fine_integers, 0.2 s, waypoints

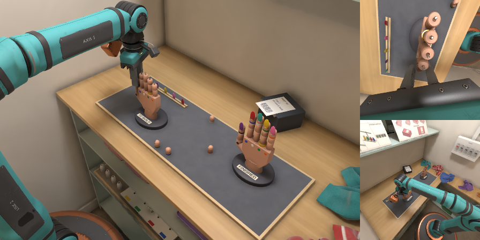R 490 245 1001, 0 0 -100, -74 -67 0, 26. Camera 225 -632 1604, 33 68 -66, 90 -44 0
48954,24452,100126,28699,-12743,-39,2604

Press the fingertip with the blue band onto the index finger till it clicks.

48925,24252,103808,28578,-12989,-50,2604
